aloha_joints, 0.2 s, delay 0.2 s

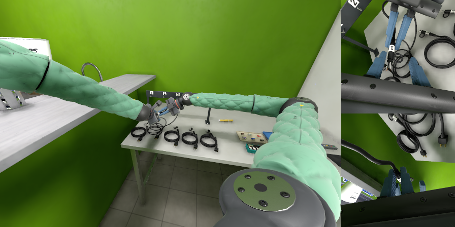R joints 62 95 -66 114 -55 33 81, 691 -541 171, 65 56 -51, -67 11 -73, 12. L joints 124 -14 -123 94 31 -20 -123, 671 -491 175, 40 -74 -53, -73 9 -68, 49. Torso joints 572. Camera 125 -75 541, 63 -63 -46, -70 -71 0
[2.159, -0.242, -2.139, 1.640, 0.542, -0.345, -2.144, 0.44, 1.090, 1.654, -1.149, 1.993, -0.968, 0.580, 1.406, 0.11, 0.572]

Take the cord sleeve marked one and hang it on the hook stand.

[2.203, -0.129, -2.112, 1.801, 0.518, -0.391, -2.138, 0.44, 1.074, 1.685, -1.189, 2.023, -0.891, 0.329, 1.437, 0.00, 0.572]
